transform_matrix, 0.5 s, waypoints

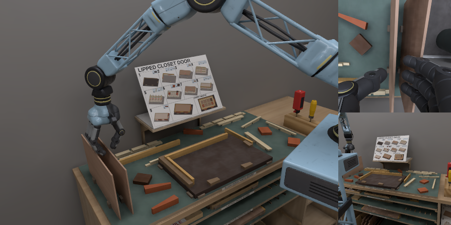R 812 316 1075, 2 6 -100, 26 96 6, 27, tips 0 -27 176, 30 24 178, 0 24 178, -30 24 178. Base. Camera -25 807 1610, 64 -65 -40, -72 -69 -5
matrix: -0.966 0.258 0.016 0.812 0.258 0.964 0.060 0.316 0.000 0.062 -0.998 1.075; gripper: 0.027; thumb: 0.000 -0.027 0.176; index: 0.030 0.024 0.178; middle: 0.000 0.024 0.178; ring: -0.030 0.024 0.178
base: 0.000 0.000 0.000

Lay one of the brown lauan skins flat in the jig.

matrix: -0.968 0.251 0.019 0.812 0.252 0.966 0.066 0.316 -0.001 0.069 -0.998 1.060; gripper: 0.026; thumb: 0.000 -0.026 0.176; middle: 0.000 0.023 0.178; ring: -0.030 0.022 0.178
base: 0.000 0.000 0.001
